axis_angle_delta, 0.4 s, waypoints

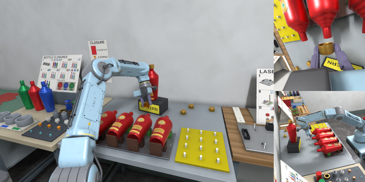R 620 -60 119, -36 -30 -88, 4 94 -34, 34. Base. Camera -189 -294 500, 88 33 -34, 32 -94 -8

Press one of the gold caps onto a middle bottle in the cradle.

position: 0.7 0.9 -1.5; rotation: -0.23 0.86 -0.46 2.5; gripper: 0.0
